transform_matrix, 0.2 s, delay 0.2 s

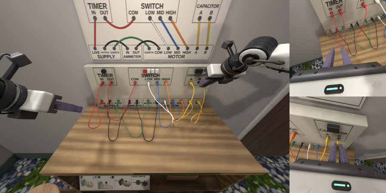R 631 -308 1075, 66 1 -75, 2 -100 0, 10. L 437 282 1066, 63 -10 -77, -16 -99 0, 27. Base. Head 1 35. Camera 158 1 1323, 82 1 -57, 2 -100 0
right matrix: 0.751 0.019 0.660 0.631 0.016 -1.000 0.011 -0.308 0.660 0.002 -0.751 1.075; gripper: 0.010
left matrix: 0.757 -0.158 0.634 0.437 -0.119 -0.987 -0.104 0.282 0.643 0.004 -0.766 1.066; gripper: 0.027
base: 0.000 0.000 0.000
head: 0.016 0.610

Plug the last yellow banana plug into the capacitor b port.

right matrix: 0.743 0.019 0.669 0.641 0.016 -1.000 0.010 -0.308 0.669 0.004 -0.743 1.078; gripper: 0.000
left matrix: 0.757 -0.158 0.634 0.437 -0.118 -0.987 -0.104 0.282 0.643 0.004 -0.766 1.066
